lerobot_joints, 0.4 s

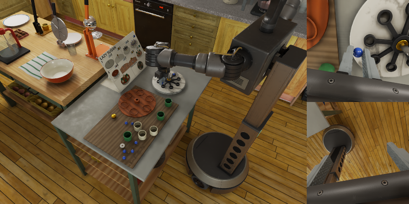R joints 3 136 19 129 -69 47 145, 324 -417 500, 0 0 -100, 0 -100 0, 110. L joints 84 25 -111 90 -67 -5 -24, 523 205 89, -1 0 -100, 1 -100 0, 18. Torso joints 870. Base. Camera -201 1068 1138, 46 -49 -75, -73 -68 0
{"right_j1.pos": 2.8, "right_j2.pos": 136.1, "right_j3.pos": 18.7, "right_j4.pos": 129.0, "right_j5.pos": -69.1, "right_j6.pos": 46.7, "right_j7.pos": 145.0, "right_grip.pos": 100, "left_j1.pos": 84.2, "left_j2.pos": 24.8, "left_j3.pos": -110.6, "left_j4.pos": 90.5, "left_j5.pos": -67.4, "left_j6.pos": -5.2, "left_j7.pos": -23.6, "left_grip.pos": 17, "t1.pos": 869.7, "forward.pos": 0.0, "left.pos": 0.0, "turn_left.pos": 0.0}

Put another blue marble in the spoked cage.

{"right_j1.pos": 2.9, "right_j2.pos": 136.1, "right_j3.pos": 18.7, "right_j4.pos": 129.0, "right_j5.pos": -69.1, "right_j6.pos": 46.8, "right_j7.pos": 144.9, "right_grip.pos": 100, "left_j1.pos": 83.3, "left_j2.pos": 7.4, "left_j3.pos": -110.4, "left_j4.pos": 65.7, "left_j5.pos": -68.1, "left_j6.pos": 2.4, "left_j7.pos": -29.3, "left_grip.pos": 15, "t1.pos": 869.7, "forward.pos": 0.0, "left.pos": 0.0, "turn_left.pos": 0.0}
